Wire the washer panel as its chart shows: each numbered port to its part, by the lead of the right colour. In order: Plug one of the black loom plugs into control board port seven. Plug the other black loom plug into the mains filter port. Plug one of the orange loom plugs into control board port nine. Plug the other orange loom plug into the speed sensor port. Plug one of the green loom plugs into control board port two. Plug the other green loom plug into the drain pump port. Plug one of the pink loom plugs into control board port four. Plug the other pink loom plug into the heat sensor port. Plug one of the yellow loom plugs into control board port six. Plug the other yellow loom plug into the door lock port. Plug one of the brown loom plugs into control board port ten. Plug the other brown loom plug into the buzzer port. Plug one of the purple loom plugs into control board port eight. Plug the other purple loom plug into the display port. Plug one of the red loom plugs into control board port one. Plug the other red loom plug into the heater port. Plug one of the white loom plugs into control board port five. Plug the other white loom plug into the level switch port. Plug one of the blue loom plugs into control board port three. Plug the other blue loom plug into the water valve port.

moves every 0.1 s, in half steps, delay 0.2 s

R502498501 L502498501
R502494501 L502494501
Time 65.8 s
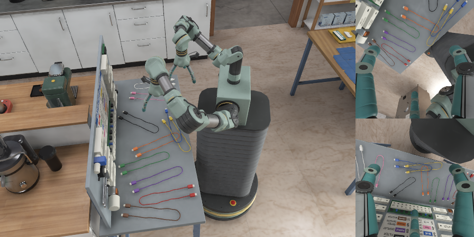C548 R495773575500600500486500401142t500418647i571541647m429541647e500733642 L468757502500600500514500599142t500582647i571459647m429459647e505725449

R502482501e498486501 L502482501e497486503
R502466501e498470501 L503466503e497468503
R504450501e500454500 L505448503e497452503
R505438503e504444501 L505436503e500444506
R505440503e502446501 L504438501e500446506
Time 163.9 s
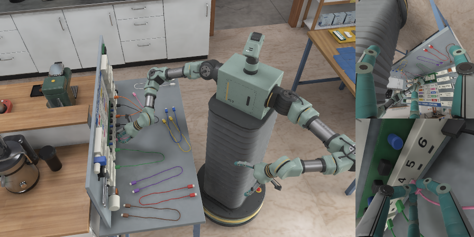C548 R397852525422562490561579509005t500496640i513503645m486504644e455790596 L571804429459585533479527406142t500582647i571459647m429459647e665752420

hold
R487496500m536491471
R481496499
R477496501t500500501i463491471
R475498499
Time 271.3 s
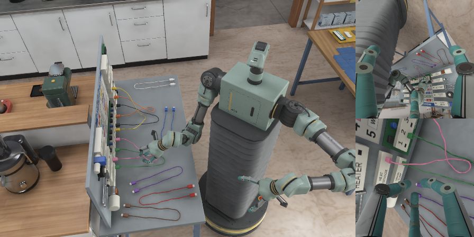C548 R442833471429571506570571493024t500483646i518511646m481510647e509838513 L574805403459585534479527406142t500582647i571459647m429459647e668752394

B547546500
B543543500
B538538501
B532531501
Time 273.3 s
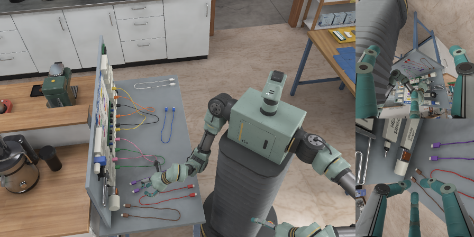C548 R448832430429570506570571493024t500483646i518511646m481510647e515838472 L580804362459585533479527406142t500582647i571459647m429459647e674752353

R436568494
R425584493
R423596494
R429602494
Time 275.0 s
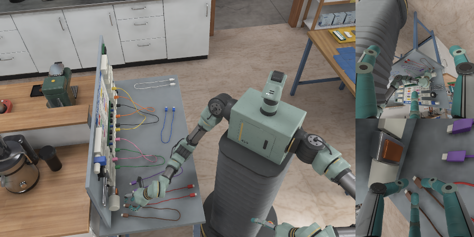C548 R422865427430571507571571493032t500476646i521512646m480512647e494831486 L580804361459585533479527406142t500582647i571459647m429459647e674752353

R501524502
R501516504
R501508504
hold
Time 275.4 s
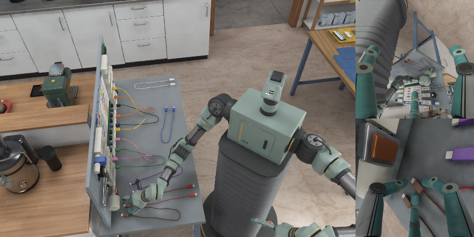C548 R420870427430571507570571493032t500476646i521512646m479512647e493831486 L580804361459585533479527406142t500582647i571459647m429459647e674752353

R501504502
Ri500502501
Rm500503500
Rt500503501i497501501m503500501
Rt500511501i490496501m510496501
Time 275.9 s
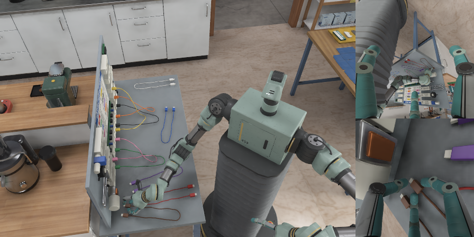C548 R420871427430571507570571493031t500476646i521510646m479510646e493831486 L581804361459585533479527406142t500582647i571459647m429459647e674752353

R499504504t500511500
R499506504t500504500i497500500m503500500
R499506504t500506496i490497494m510496494
Rt500512492i481492487m519491487
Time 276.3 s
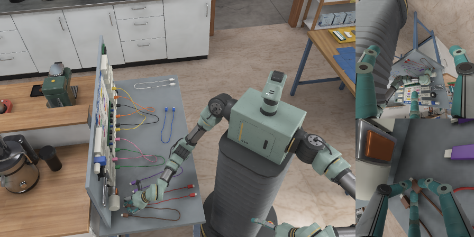C548 R420871426430571506570571493015t500486647i515506647m485506648e493831486 L580804361459585533479527406142t500582647i571459647m429459647e674752353

Rt500520487i472487480m528487480
Rt500519487i469486476m531486476
Rt500515490i469487476m532487476
R501500502500500500500t500513492m532488476
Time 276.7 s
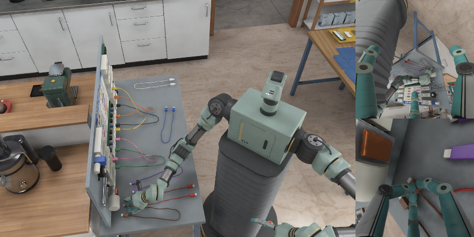C548 R420872427430571507570571493007t500494641i514503644m486502645e493831486 L580804361459585533479527406142t500582647i571459647m429459647e674752353

R501500502i469488476
Ri468488476
R503498503500500500500
R509486503501500504500
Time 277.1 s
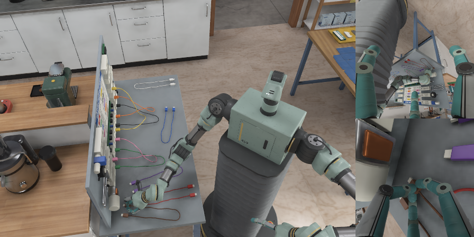C548 R420872427429570507570571493006t500495640i514502644m486502644e493831486 L581804361459585533479527406142t500582647i571459647m429459647e674752353

R518468503502500512500i468489476m533489475
R530440503501500523500
R543418504501500531500t500511493
R551400503503502537500
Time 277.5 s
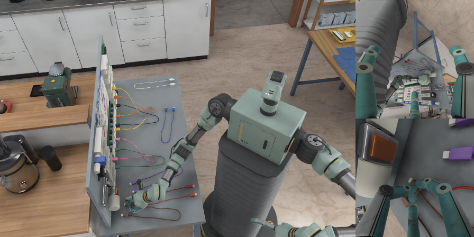C548 R422867427425566507565575493006t500496640i513503644m486502644e495832487 L580804361459585533479527406142t500582647i571459647m429459647e674752353

R553390503502502541500
R551384501503502543500
R549384502503502543500t500510494i467489475m534490475
R544382501504502541500
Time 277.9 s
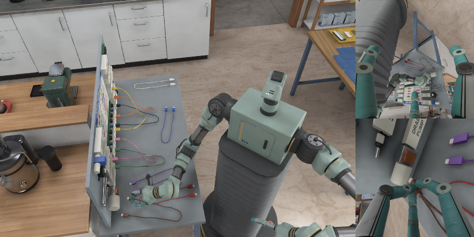C548 R431848427412546508546589494006t500496640i513503644m486502644e501836489 L581804361459585533479527406142t500582647i571459647m429459647e674752353

R540380501504504541500
R537380499503504539500
R533378498503504539500e484490476
R529378498505504536500e474484475
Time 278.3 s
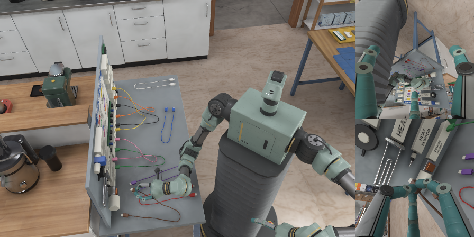C548 R439826427403523510523597495005t500496640i513503644m486503645e504837487 L580804361459585533479527406142t500582647i571459647m429459647e674752353

R523376499505504536500t500509495m534490474
R516376497504504534500i466490474
R511376497504504532500
R505374494505504530500
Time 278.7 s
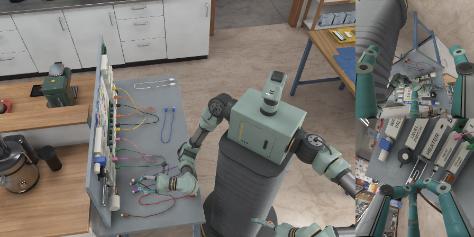C548 R443804426401501513500600498005t500496640i513503644m486503645e499833482 L580804361459585533479527406142t500582647i571459647m429459647e674752353

R500374494504504528500t500508495m535490473
R494374493504504526500
R489376491504504526500e437440463
R483374491506506525500t500507496i465489473
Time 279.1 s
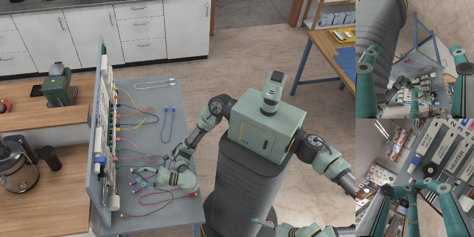C548 R444781424403483515483599501005t500496640i513503644m486503645e490827475 L580804361459585533479527406142t500582647i571459647m429459647e674752353

R478374490505506524500
R476376490504506522500
R476376489504504522500m536490472
R474376489504506522500
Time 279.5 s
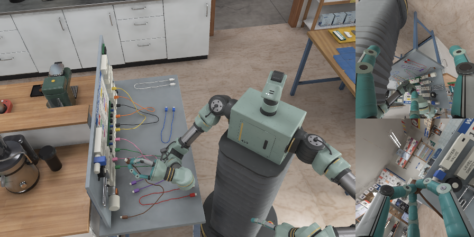C548 R441758422407469518469595505005t500496641i513503644m486503645e479814469 L580804361459585533479527406142t500582647i571459647m429459647e674751353

R471376488506506521500
R471378488506508519500e449408476
R471378488505508517500t500506497i465490472
R472376490505510515500
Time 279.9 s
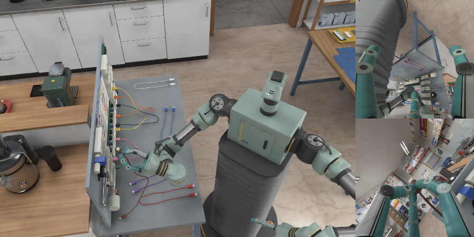C548 R436736419412456520457590509005t500496641i513503644m486503645e469799464 L580804361459585533479527406142t500582647i571459647m429459647e674752353

R474376491504512513500
R482380501503516510500t500506497
R492390515502518506500t500505497m536491471
R501408539500522500500
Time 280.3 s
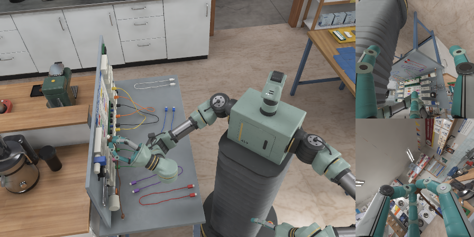C548 R431714417418448526451586515006t500496641i513503644m486503644e464783459 L580804361459585533479527406142t500582647i571459647m429459647e674752353

R509426558498522494500m536491472
R511444572496522493500
R512456576495522491500t500505498
R512466576496522493500e492476507
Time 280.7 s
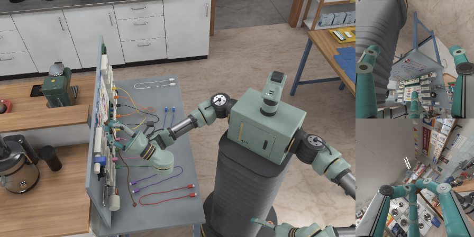C548 R432700425422450537455587521006t500496641i513503644m486503644e462773456 L580804361459585533479527406142t500582647i571459647m429459647e674752353

R513472571495520491500t500504498i464491472e492476507
R513480565495518491500m537491471
R513484563493516492500
R514486559494514493500i465491473m536492472
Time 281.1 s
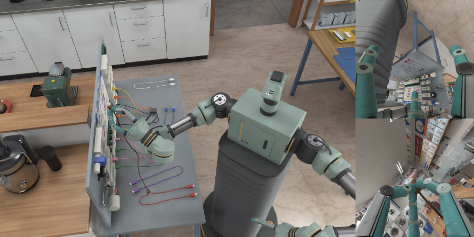C548 R435695438424456548463590524006t500495641i513503644m486503644e460769457 L580804362459585533479527406142t500582647i571459647m429459647e674752353

R512488555494514493500
R511492549494514493500i464491472
R509496545494512493500t500503499
R507496531496508495500
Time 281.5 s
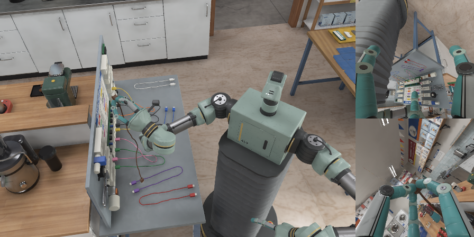C548 R437693448427461556469592524006t500495641i513503644m486503644e460767458 L580804361459585533479527406142t500582647i571459647m429459647e674752353

hold
hold
hold
hold
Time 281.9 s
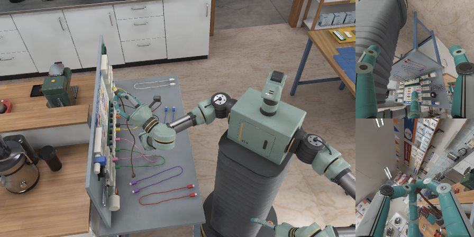C548 R438693451428463559472593523006t500495641i513503644m486503644e460767458 L580804361459585533479527406142t500582647i571459647m429459647e674752353

Rt500503499
Rm537492472 B496496500
Rt500502499 B487487500
B476477500
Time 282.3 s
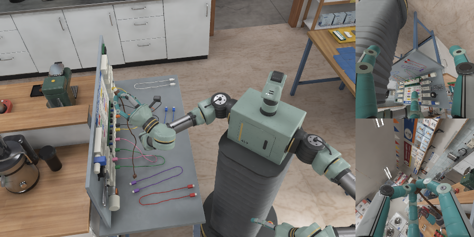C548 R438693451428463559472593524006t500495641i513503644m486503644e460767459 L580805362459585534479527406142t500582647i571459647m429459647e674752354

Ri464492472 B467468500
Rm537493472 B460461500
B456455500
Rt500502500 B454454500
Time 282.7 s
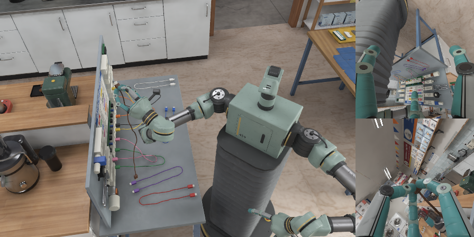C548 R436693469429463559472593523006t500495641i513503644m486503644e457767477 L578804379459585534479527406142t500582647i571459647m429459647e672751371

Rt500501500 B455455500
B458459500
R503498491 B464464500
B472473500
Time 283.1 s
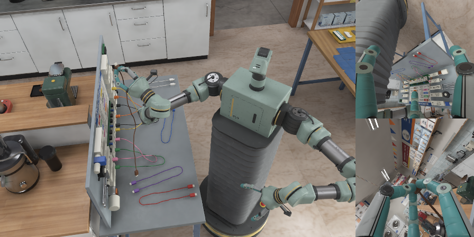C548 R431693496428463559472593523006t500495641i513503644m486503645e453767501 L574804406459585533479527406142t500582647i571459647m429459647e668752396

B482482500
Rm537493471 B492492500
hold
hold
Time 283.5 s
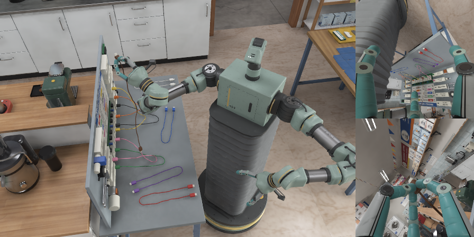C548 R429693508428464559472593523006t500495641i513503644m486503644e452767513 L572804418459585533479526406142t500582647i571459647m429459647e666752408

hold
Rt500500501
hold
hold
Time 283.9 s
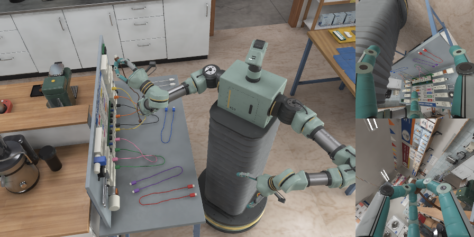C548 R430693504428463559472593524006t500495641i513503644m486503644e452767513 L573805415459585534479527406142t500582647i571459647m429459647e667752408

Ri463493471
hold
hold
R502498499
